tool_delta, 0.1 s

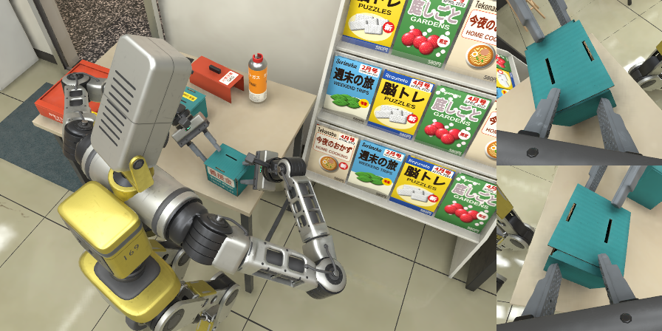R -26 1045 762, -59 68 44, 10 -48 87, 46. L -137 1047 842, 60 67 -44, -80 48 -36, 46. Base. Camera 1146, -1 80 60, 100 2 0

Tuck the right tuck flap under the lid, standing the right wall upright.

R505503507500501500501 L499501502499500500499 B500500500
